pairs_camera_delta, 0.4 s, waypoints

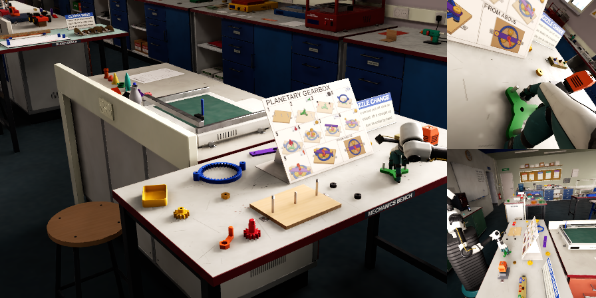R 644 89 2017, 3 92 39, 11 -39 92, 91, tips 15 -6 124, 24 100 125, 7 99 125, -10 40 66, -21 39 60. Base. Camera 885, -3 -92 -38

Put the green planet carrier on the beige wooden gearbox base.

position x=+0 y=+2 z=+1 rotation rx=-0.2 ry=+0.0 rz=+0.0 grip=-13 thumb thumb_x=+0 thumb_y=+9 thumb_z=+0 index index_x=+0 index_y=-9 index_z=+0 middle middle_x=+0 middle_y=-9 middle_z=+0 ring ring_x=+0 ring_y=+0 ring_z=+0 little little_x=-1 little_y=+0 little_z=+0 | base forward=+0 left=+0 turn_left=+0.0
